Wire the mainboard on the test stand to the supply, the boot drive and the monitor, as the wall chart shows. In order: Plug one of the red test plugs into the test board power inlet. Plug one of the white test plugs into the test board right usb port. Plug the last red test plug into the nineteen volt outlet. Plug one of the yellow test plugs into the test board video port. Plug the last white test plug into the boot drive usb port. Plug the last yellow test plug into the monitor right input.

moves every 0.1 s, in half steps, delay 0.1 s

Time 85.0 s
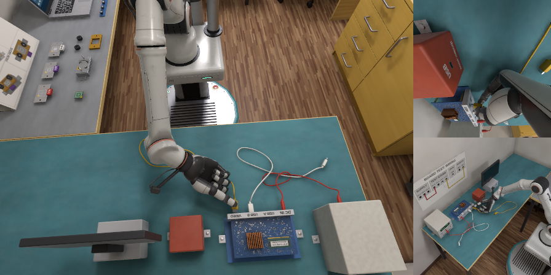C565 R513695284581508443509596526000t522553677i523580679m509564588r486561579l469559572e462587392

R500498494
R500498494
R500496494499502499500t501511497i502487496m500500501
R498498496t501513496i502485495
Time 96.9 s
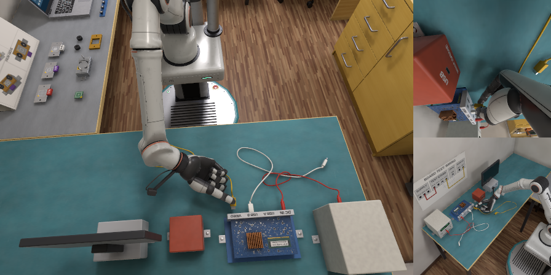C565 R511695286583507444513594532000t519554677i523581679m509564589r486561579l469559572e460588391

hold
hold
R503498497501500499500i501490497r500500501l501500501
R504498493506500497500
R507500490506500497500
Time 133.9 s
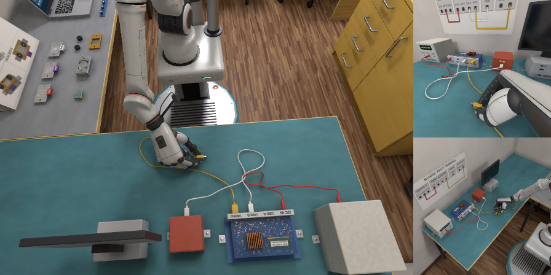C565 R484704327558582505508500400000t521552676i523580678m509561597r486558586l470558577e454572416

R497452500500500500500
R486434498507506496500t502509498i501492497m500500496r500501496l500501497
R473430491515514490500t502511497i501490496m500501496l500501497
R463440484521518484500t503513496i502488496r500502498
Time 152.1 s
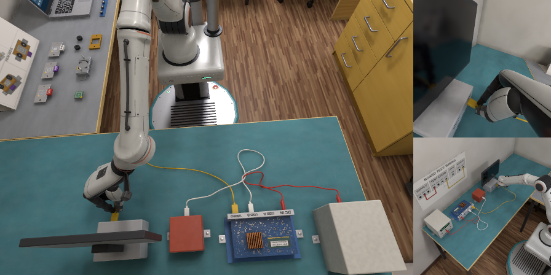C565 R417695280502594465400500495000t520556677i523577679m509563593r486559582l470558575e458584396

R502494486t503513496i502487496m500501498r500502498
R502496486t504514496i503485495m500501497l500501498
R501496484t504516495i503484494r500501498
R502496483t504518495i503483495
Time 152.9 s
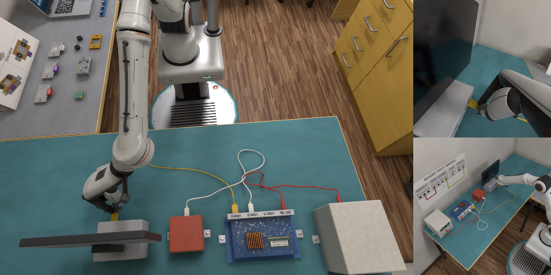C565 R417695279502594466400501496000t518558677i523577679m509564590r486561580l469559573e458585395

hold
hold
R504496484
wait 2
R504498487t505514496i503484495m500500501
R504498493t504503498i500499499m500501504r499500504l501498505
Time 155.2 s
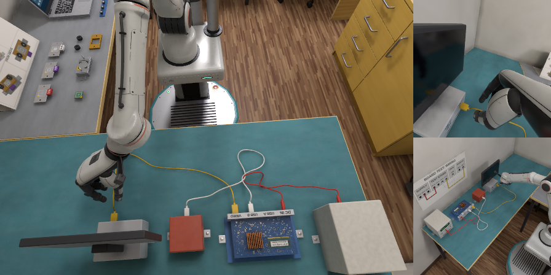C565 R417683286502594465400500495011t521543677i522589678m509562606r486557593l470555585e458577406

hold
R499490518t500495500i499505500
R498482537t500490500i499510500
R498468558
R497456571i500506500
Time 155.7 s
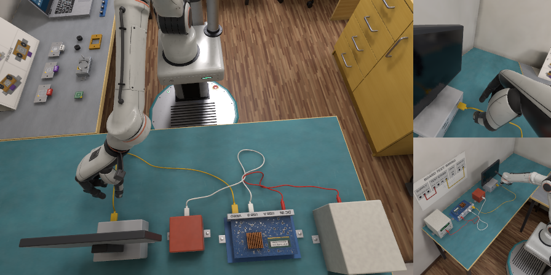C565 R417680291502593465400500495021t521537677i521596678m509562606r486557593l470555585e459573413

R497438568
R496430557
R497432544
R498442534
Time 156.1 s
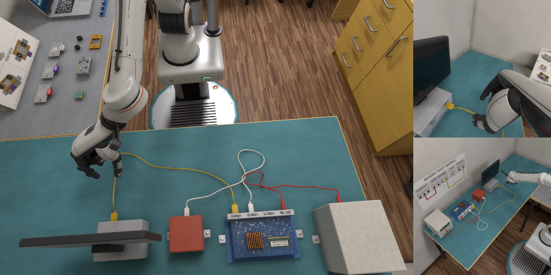C565 R416669304502593464400500495025t521534677i522599678m509562606r486557593l470555585e460568426

R499462521
R499478510
R499492504
hold
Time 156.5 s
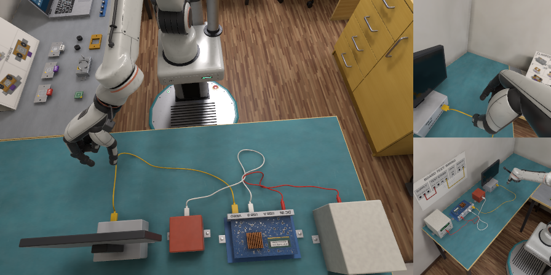C565 R416660309502593465400500495025t521534677i522599678m509562606r486557593l470555585e461566433

hold
hold
hold
hold
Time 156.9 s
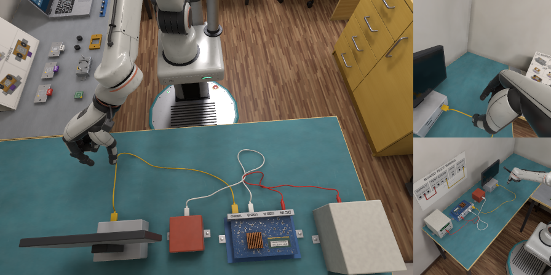C565 R416660309502594465400501495025t521534677i522599678m509562606r486557593l470555585e461566433

hold
hold
hold
hold
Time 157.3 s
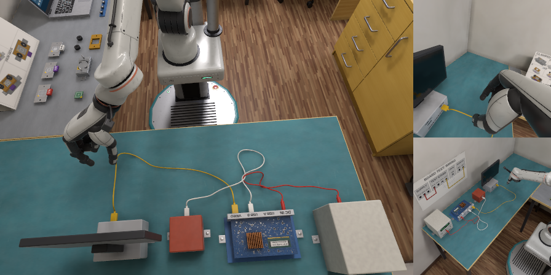C565 R416660309502594465400501495025t521534677i522599678m509562606r486557593l470555585e461566433

done
